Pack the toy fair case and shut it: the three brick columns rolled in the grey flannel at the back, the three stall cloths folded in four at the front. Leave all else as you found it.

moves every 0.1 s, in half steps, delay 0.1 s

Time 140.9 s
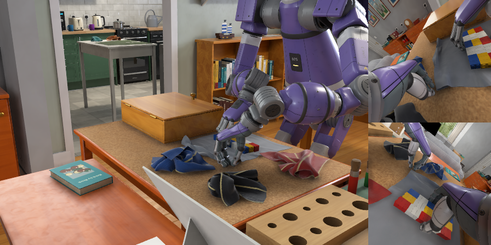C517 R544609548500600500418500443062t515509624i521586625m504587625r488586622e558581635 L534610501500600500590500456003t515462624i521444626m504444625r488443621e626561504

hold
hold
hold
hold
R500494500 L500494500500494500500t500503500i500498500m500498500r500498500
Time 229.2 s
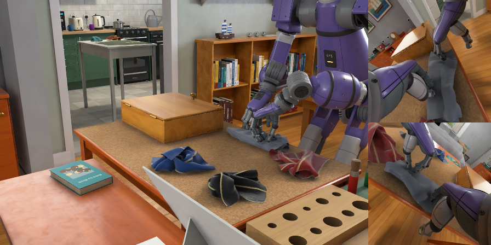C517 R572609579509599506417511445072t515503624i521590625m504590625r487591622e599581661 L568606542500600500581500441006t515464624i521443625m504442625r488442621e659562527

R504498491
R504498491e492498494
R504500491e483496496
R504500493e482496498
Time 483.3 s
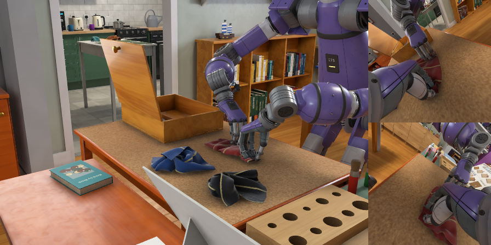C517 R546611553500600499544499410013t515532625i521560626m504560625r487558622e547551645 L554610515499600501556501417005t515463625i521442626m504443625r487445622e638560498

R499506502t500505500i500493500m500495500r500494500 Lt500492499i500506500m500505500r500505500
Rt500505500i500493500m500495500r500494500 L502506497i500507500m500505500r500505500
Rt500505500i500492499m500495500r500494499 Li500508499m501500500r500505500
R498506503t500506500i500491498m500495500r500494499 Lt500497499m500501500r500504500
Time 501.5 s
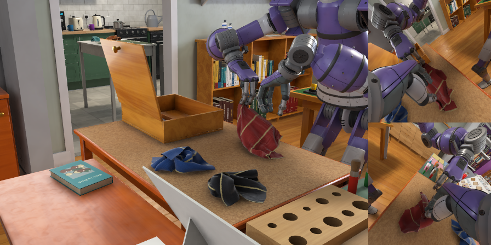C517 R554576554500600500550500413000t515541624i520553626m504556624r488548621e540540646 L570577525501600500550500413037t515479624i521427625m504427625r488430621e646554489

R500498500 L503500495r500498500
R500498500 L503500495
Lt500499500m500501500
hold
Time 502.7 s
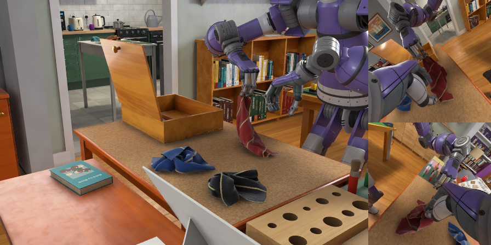C517 R553567553500600500554500416000t515541624i520553626m504556624r488548621e538537643 L576574517492599513569515429036t515479624i521427625m504428625r488427621e664554487

R501470498497496498500 L516498479519472503500
R498472499496498495500 L511502488522474500500
R498476499493500496500 L506506492526474498500
R498478499492500494500 L502506497528474497500
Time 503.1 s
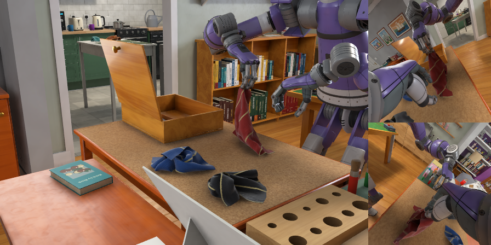C517 R553561553502600497556496417000t515541624i520552626m504555624r488548621e537535643 L579574514487596527581526447036t515479624i521427625m504428625r488427621e673555489

R500478500492500494500 L502508497527476496500
R500478500492500494500 L504508498526476498500
R500478500492500494500 L502508497526476498500
R500476500492500494500 L504508498526476498500
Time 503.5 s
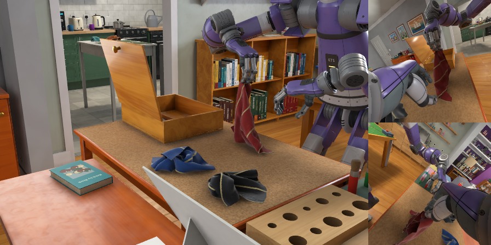C517 R553557553506599490555489417000t515541624i520552626m504555624r488548621e537534645 L579575514483589542589532468036t515479624i521427625m504428625r488427621e679558493

R501478498492500494500 L504508498526476498500
R501478498492500494500 L504510498526474498500
R500478500492500494500 L504510498527474496500
R500478500493500496500 L504508498527476496500
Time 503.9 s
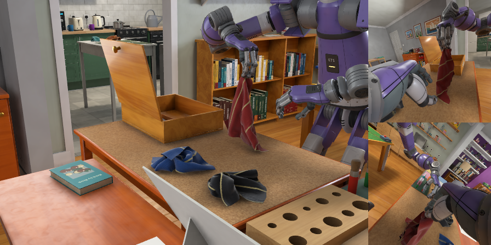C517 R554552552510598485555482418000t515541624i520552626m504555624r488548621e538534647 L580577514476581554594534491036t515479624i521427625m504428625r488427621e684560497

R500478500493500493500 L504508498526476498500
R498476499493500493500 L504510498526476498500
R498478499492500494500 L504510498526476498500
R499476497492500494500 L504510498527474496500
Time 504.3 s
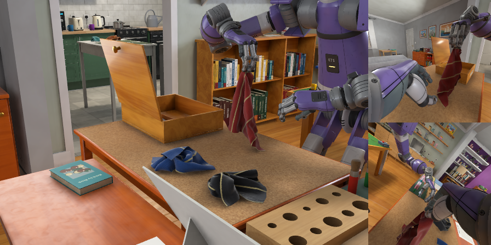C517 R554547552514597479554475420000t514541624i520552626m504555624r488548621e538534647 L580578514467570564594532513036t515479624i521427625m504428625r488427621e689562503

R501478498492500494500 L506508499527474496500
R500478500492500494500 L504508501526476498500
R500478500492500494500 L504508501526478498500
R500482500493500496500 L504508501520480499500
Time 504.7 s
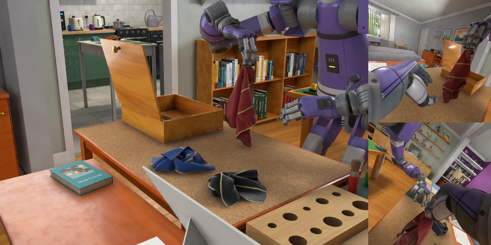C517 R554542552518595474553468421000t514541624i520552626m504555624r488548621e538534648 L580579514457558569590525535036t515479624i521427625m504428625r488427621e694565509

R501488498 L503506499516486498500
R501494498498500499500 L500504500508492498500
hold
L500500500
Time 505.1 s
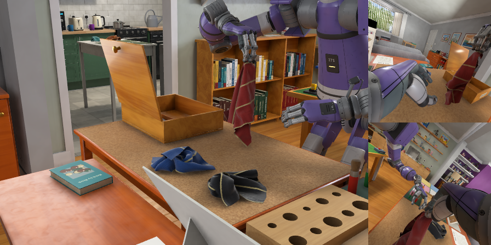C517 R554540551519594472552466422000t514541624i520552626m504555624r488548621e538534648 L581580514452554570588522543036t515479624i521427625m504428625r488427621e696565512

hold
hold
hold
hold
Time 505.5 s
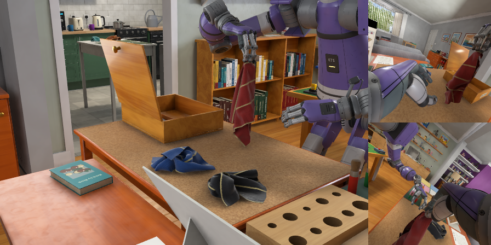C517 R554540551519594472552466422000t514541624i520552626m504555624r488548621e538534648 L581580514452554570588522543036t515479624i521427625m504428625r488427621e696565512

hold
hold
hold
hold
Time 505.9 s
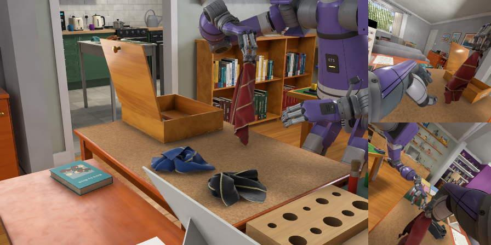C517 R554540551519594472552466422000t514541624i520552626m504555624r488548621e538534648 L581580514452554570588522543036t515479624i521427625m504428625r488427621e696565512

hold
hold
hold
hold
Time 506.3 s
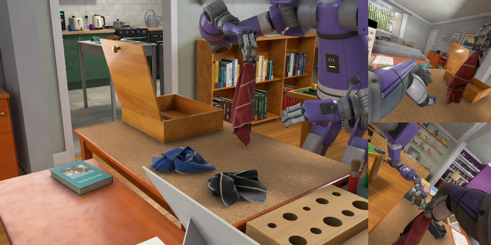C517 R554540551519594472552466422000t514541624i520552626m504555624r488548621e538534648 L581580514452554570588522543036t515479624i521427625m504428625r488427621e696565512

hold
hold
hold
hold
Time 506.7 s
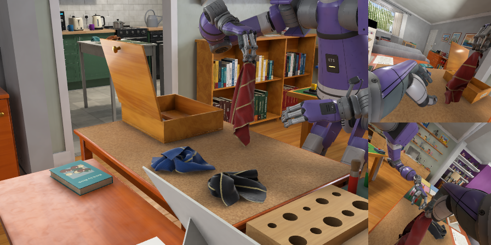C517 R554540551519594472552466422000t514541624i520552626m504555624r488548621e538534648 L581580514453554570588522543036t515479624i521427625m504428625r488427621e696565512

hold
hold
hold
hold
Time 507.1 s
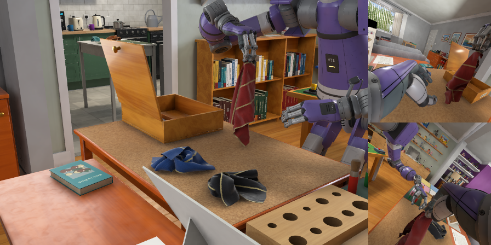C517 R554540551519594472552466422000t514541624i520552626m504555624r488548621e538534648 L581580514452554570588522543036t515479624i521427625m504428625r488427621e696565512

hold
hold
hold
hold
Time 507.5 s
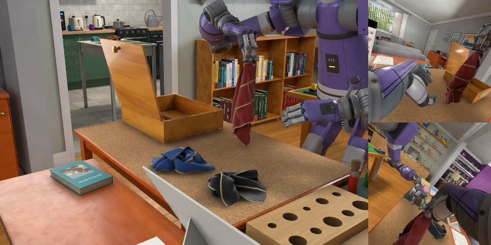C517 R554540551519594472552466422000t514541624i520552626m504555624r488548621e538534648 L581580514452554570588522543036t515479624i521427625m504428625r488427621e696565512

hold
hold
hold
hold
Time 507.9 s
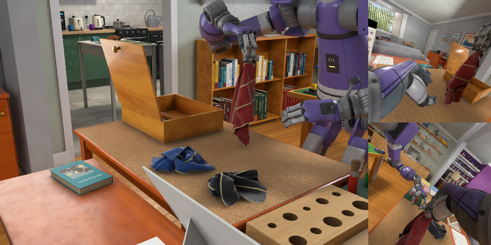C517 R554540551519594472552466422000t514541624i520552626m504555624r488548621e538534648 L581580514452554570588522543036t515479624i521427625m504428625r488427621e696565512

hold
hold
hold
hold
hold
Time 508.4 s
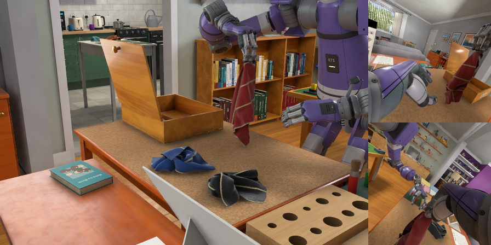C517 R554540551519594472552466422000t514541624i520552626m504555624r488548621e538534648 L581580514452554570588522543036t515479624i521427625m504428625r488427621e696565512

hold
hold
hold
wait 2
R498500499500506500500 L499500502t500496500i500503500m500505500r500504500
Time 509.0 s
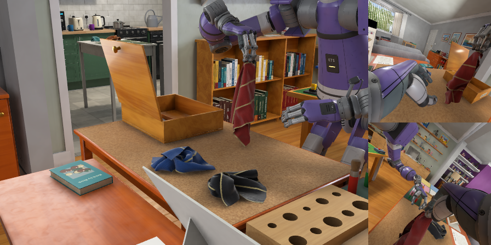C517 R554540551519594472552466422000t514541624i520552626m504555624r488548621e538534648 L581580514452554570588522543036t515479624i521427625m504428625r488427621e696565512

R498498496500512500500 L497500501i500504500
R497498493500520500500 L494498501r500504500
R497498491500524500500 L492498502t500499500i500501500m500501500
R495498489498528499500 L492498502t501490498i500505499m500503499
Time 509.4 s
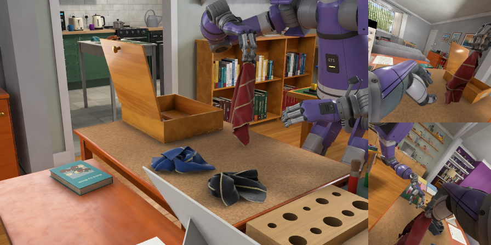C517 R553540550515594470542466416000t514541624i520552626m504555624r488548621e538533650 L580579514453554570588522543028t515475624i521431625m504433625r488431621e695565511

R495498489498528499500 L492500502t500499500i500499500m500501500
R495498489500528500500 L492500502t500491498i500505499m500503499
R495496489500528500500t504527487 L492498502t499504501i500499501m500499500
R493496488499528502500 L493498500
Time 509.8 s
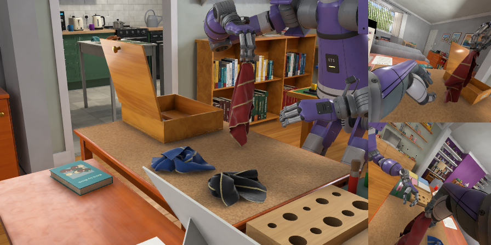C517 R552540547509594467524466409000t514541624i520552626m504555624r488548621e539532652 L578579515452554570588522543019t515469623i521434625m504435625r488432621e693566511

R495498489499528502500e498490503 L492500502
R495498489500528500500 L492500502
R495496489500528500500 L492498502
R496498488500528500500 L492498502503496502500
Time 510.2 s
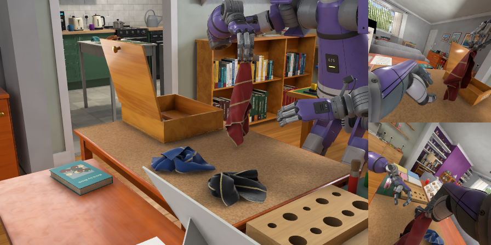C517 R550539545502594466506466406000t514541624i520552626m504555624r488548621e538531652 L576579515453554570588522543026t515474624i521432626m504433625r488432621e692567510

R496498488498528499500 L492500502508490503500
R493498488498528499500 L493502503511484502500
R493496488500526500500 L492502504513480502500
R493496488500526500500 L492504504516478501500
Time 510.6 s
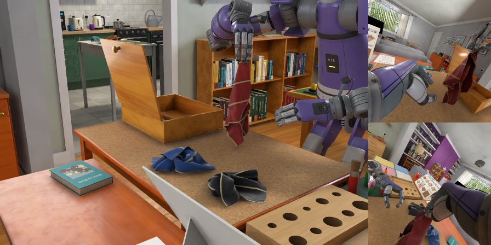C517 R549539543496594466487465407000t514542624i520552626m504555624r488548621e538533648 L574579516445548568583519553026t515474624i521432626m504433625r488432621e692569515

R493498488500526500500 L489502505518478502500
R494498487500526500500 L491502503517478504500
R494498487500526500500 L492502504515478503500
R493498488500526500500 L492504504516478501500
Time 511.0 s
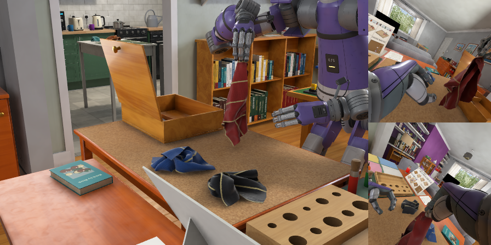C517 R547538540490594467470466411000t514542624i520552626m504555624r488548621e537534642 L572579516434539564573514567026t515474624i521432626m504433625r488432621e692573524

R493498488502526501500 L491504506518476502500
R493498488502526501500 L491504506518476502500
R494496487500526500500 L491502506515478503500
R494496487500526500500 L488500507515478503500
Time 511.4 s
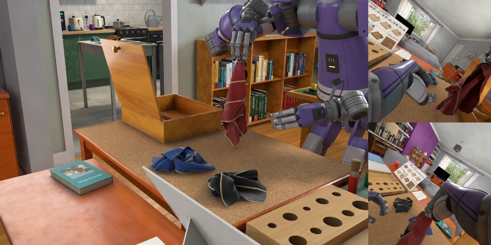C517 R546538538484594470454466418000t514542624i520552626m504555624r488548621e536536634 L570579517423531556561506579026t515474624i521432626m504433625r488432621e690577538

R494498487500526500500 L486502507514478504500e480512563
R493500486499526502500 L484502506513482506500e486506543
R491500484500528500500 L482504505511484509500e488504528
R492498483502528501500 L481502507508484510500e488506526
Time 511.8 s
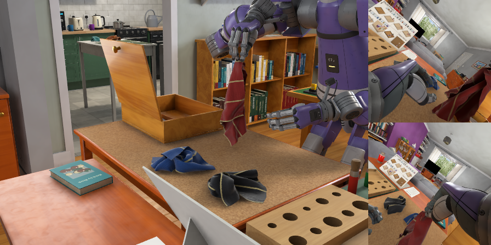C517 R544537535478594473439466428000t514542624i520552626m504555624r488548621e536536624 L566580518415522548549501587026t515474624i521432626m504433625r488432621e686579548

R491498484502528501500 L478502507507486512500e483506529
R491498484500528500500 L477500509506486513500e476506537
R491498484500528500500 L476502508506486513500
R493500486500522500500 L481502507505488511500
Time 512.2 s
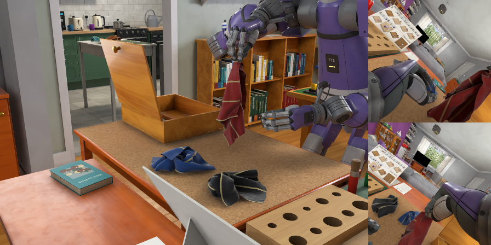C517 R542537532474594479426466442000t514542623i520552626m504555624r488548621e537536614 L561579519409512539540500592026t515474624i521432626m504433625r488432621e682580555

R495498489500516500500 L488500504503492507500
R497500493 L494500501502496504500
L497500501
R500500500
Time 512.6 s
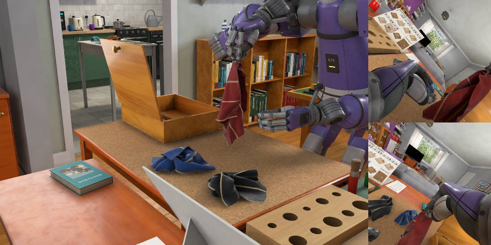C517 R541537530472594481422466447000t514542623i520552626m504555624r488548621e538535610 L560579520407508536536500593026t515474624i521432626m504433625r488432621e680581557

hold
hold
hold
hold
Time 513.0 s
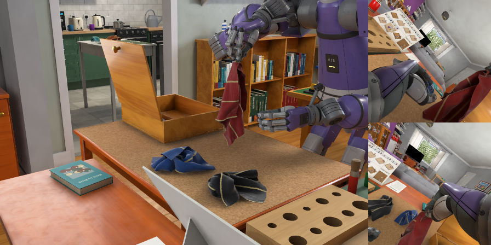C517 R541537531472594480422466447000t514542623i520552626m504555624r488548621e538535610 L560579520407508536536500593026t515474624i521432626m504433625r488432621e680581557

hold
R500500500500502500500
hold
hold
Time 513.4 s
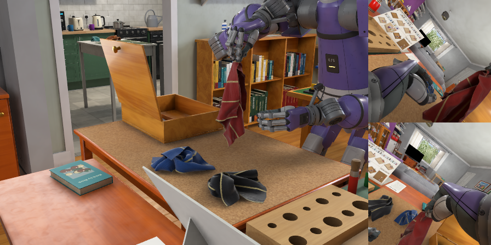C517 R541537531472594481422466448000t514542623i520552626m504555624r488548621e538535610 L560579520407508536536500593026t515474624i521432626m504433625r488432621e680581557

hold
hold
hold
hold
hold
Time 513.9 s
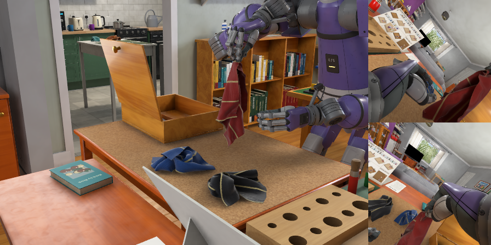C517 R541537531472594481422466448000t514542623i520552626m504555624r488548621e538535610 L560579520407508536536500593026t515474624i521432626m504433625r488432621e680581557

hold
hold
hold
hold
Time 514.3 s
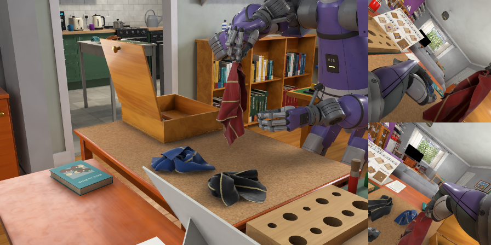C517 R541537531472594481422466448000t514542623i520552626m504555624r488548621e538535610 L560579520407508536536500593026t515474624i521432626m504433625r488432621e680581557

hold
Le508500481
Le515498467
Le516498462
Le513498466
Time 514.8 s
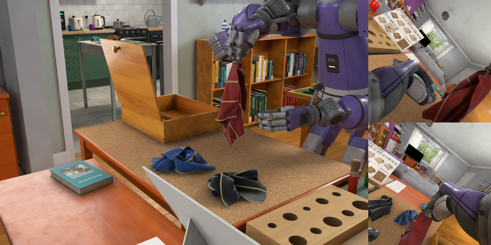C517 R541537530472594481422466448000t514542623i520552626m504555624r488548621e538535610 L560579519407508536536500593026t515474624i521432626m504433625r488432621e682580552

Le511498469
Le509498472
L500500500e509498472
Le507498471
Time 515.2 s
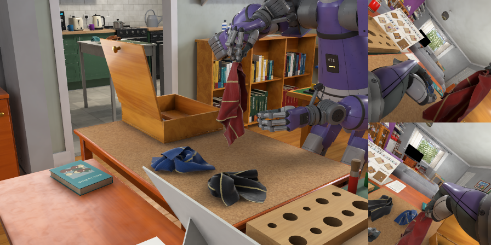C517 R541537531472594481422466448000t514542623i520552626m504555624r488548621e538535610 L560579520407508536536500593026t515474624i521432626m504433625r488432621e684580546

Le507496471
Le506496473
Le506494470
Le507494468
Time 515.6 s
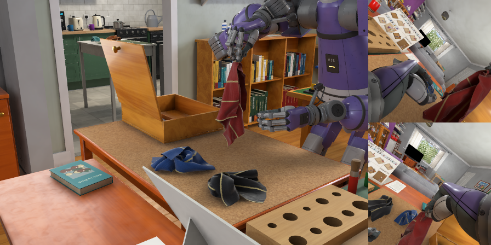C517 R541537531472594481422466448000t514542623i520552626m504555624r488548621e538535609 L560579520407508536536500593026t515474624i521432626m504433625r488432621e685579540

Le506492463
L496500499
L487500501
L477500506e479506491
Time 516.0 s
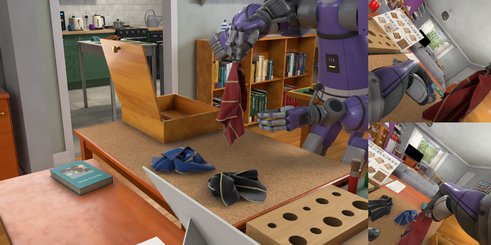C517 R541537530472594481422466448000t514542623i520552626m504555624r488548621e538535610 L558579520407508536536500593026t515474624i521432626m504433625r488432621e685579536

L468500508
L464502507
L463500509
L463502509
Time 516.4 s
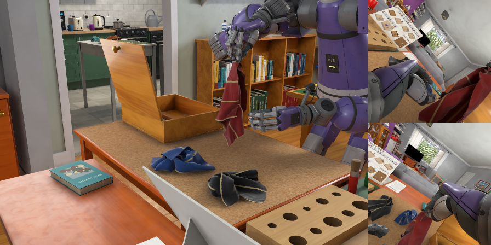C517 R541537531472594481422466448000t514542623i520552626m504555624r488548621e538535610 L551580521407508536536500593026t515474624i521432626m504433625r488432621e678580535

L466500508499498497500
L468500508
L474500507
L478502504
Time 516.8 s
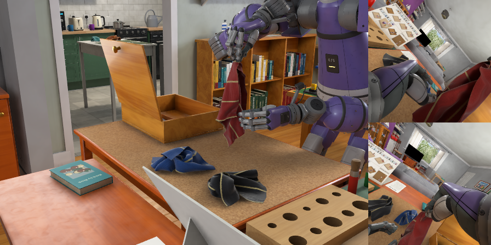C517 R541537531472594481422466448000t514542623i520552626m504555624r488548621e538535609 L545580523407509535535500594026t515474624i521432626m504433625r488432621e672582535

L482500505
L483500503
L485500504
L482500505
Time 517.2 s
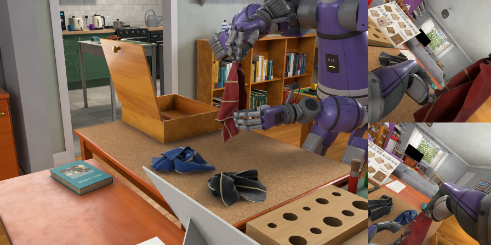C517 R541537531472594481422466448000t514542623i520552626m504555624r488548621e538535609 L541580524407509535535500593026t515474624i521432626m504433625r488432621e668582536

L482500505e484500492
L486500503
L490500501
L493500500
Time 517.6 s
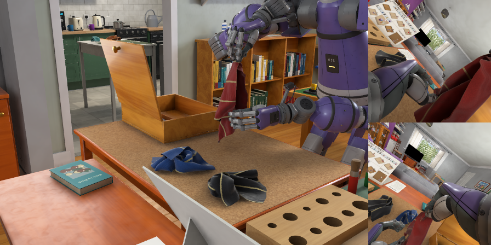C517 R541537530472594481422466448000t514542623i520552626m504555624r488548621e538535610 L538580524407509535535500593026t515474624i521432626m504433625r488432621e665582535

L497500501
hold
hold
hold
